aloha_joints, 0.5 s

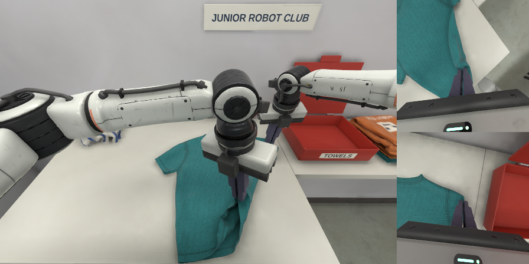R joints 102 30 -118 66 -80 68 -146, 624 -266 811, 17 -7 -98, -1 -100 7, 4. L joints 88 5 -82 96 90 -88 55, 374 -97 876, -1 -18 -98, -58 -80 16, 4. Torso joints 271. Base. Head 0 40. Camera 155 0 1249, 76 0 -64, 0 -100 0
[1.539, 0.083, -1.430, 1.669, 1.562, -1.528, 0.967, 0.03, 1.772, 0.527, -2.063, 1.160, -1.403, 1.190, -2.544, 0.03, 0.271, 0.000, 0.000, 0.000, -0.001, 0.701]

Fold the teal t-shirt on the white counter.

[1.490, 0.016, -1.405, 1.694, 1.509, -1.438, 1.338, 0.02, 1.773, 0.528, -2.062, 1.161, -1.404, 1.191, -2.544, 0.04, 0.271, 0.000, 0.000, 0.000, -0.002, 0.701]
